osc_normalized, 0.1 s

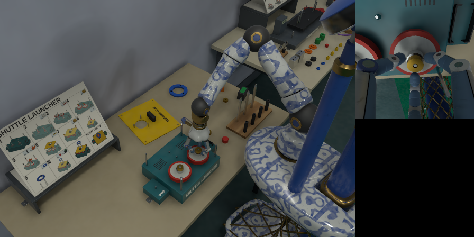R 359 244 871, -1 0 -100, -39 -92 0, 36, tips 0 -26 146, 23 13 147, -23 13 147. Base. Camera -353 924 2022, 56 -44 -70, -62 -78 0

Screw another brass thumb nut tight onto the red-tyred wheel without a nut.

[-0.003, -0.002, -0.001, -0.001, -0.001, -0.006, 0.54, 0.000, 0.012, -0.001, -0.024, -0.011, 0.004, 0.023, -0.014, 0.005, 0.000, 0.000, 0.000]
